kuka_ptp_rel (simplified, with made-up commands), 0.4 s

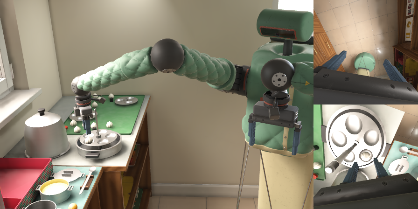R joints 116 0 108 107 -111 -67 -63, 543 -740 125, 0 1 -100, 58 82 1, 45. L joints 112 42 -91 110 110 -97 69, 686 133 322, 0 0 -100, 0 -100 0, 110. Torso joints 529. Base. Camera 1647 388 830, -77 -52 -36, -54 84 -5

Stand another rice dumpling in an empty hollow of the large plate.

R: PTP_REL {A1 4.27, A2 -0.88, A3 -5.19, A4 -0.55, A5 -5.57, A6 -4.62, A7 0.71}
R: GRIP(47.7)
L: PTP_REL {A1 -0.01, A2 -0.04, A3 -0.01, A4 -0.08, A5 0.01, A6 -0.02, A7 -0.04}
